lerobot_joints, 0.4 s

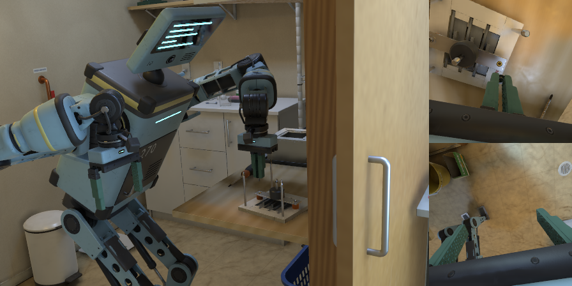R joints 109 104 -56 129 107 -105 39, 295 -468 171, 0 0 -100, -19 -98 0, 110. L joints 140 4 -108 86 -69 76 155, 487 -40 91, -1 1 -100, -98 21 1, 7. Torso joints 353. Base. Camera 913 -1279 542, -40 88 -26, 92 40 -7
{"right_j1.pos": 108.5, "right_j2.pos": 104.3, "right_j3.pos": -56.0, "right_j4.pos": 129.2, "right_j5.pos": 106.6, "right_j6.pos": -104.7, "right_j7.pos": 38.8, "right_grip.pos": 100, "left_j1.pos": 140.4, "left_j2.pos": 3.6, "left_j3.pos": -108.3, "left_j4.pos": 86.1, "left_j5.pos": -68.5, "left_j6.pos": 75.8, "left_j7.pos": 154.6, "left_grip.pos": 7, "t1.pos": 352.6, "forward.pos": 0.0, "left.pos": 0.0, "turn_left.pos": 0.0}

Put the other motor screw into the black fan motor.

{"right_j1.pos": 108.5, "right_j2.pos": 104.3, "right_j3.pos": -56.0, "right_j4.pos": 129.2, "right_j5.pos": 106.7, "right_j6.pos": -104.6, "right_j7.pos": 38.8, "right_grip.pos": 100, "left_j1.pos": 138.0, "left_j2.pos": 1.8, "left_j3.pos": -110.1, "left_j4.pos": 84.9, "left_j5.pos": -70.6, "left_j6.pos": 73.2, "left_j7.pos": 157.3, "left_grip.pos": 0, "t1.pos": 352.6, "forward.pos": 0.0, "left.pos": 0.1, "turn_left.pos": 0.0}
